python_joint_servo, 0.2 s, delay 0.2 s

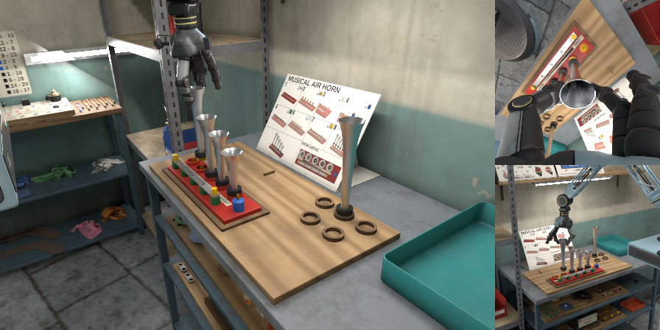R joints -33 34 -2 104 2 38 -9, 632 356 284, 5 4 -100, 78 62 7, 39, tips 0 -33 175, 30 96 176, 0 29 177, -30 95 176. Torso joints 709. Base. Camera 210 -593 523, 48 77 -42, 84 -54 -4
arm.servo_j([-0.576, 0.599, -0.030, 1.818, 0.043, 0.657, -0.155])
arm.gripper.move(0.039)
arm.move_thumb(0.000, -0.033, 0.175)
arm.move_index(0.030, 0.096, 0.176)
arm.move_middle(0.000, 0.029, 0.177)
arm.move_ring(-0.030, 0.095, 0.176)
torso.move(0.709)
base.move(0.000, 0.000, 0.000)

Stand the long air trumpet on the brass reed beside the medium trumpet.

arm.servo_j([-0.574, 0.615, -0.027, 1.821, 0.044, 0.638, -0.155])
arm.gripper.move(0.024)
arm.move_thumb(0.000, -0.009, 0.167)
arm.move_index(0.030, 0.095, 0.176)
arm.move_middle(0.000, -0.006, 0.163)
arm.move_ring(-0.030, 0.096, 0.176)
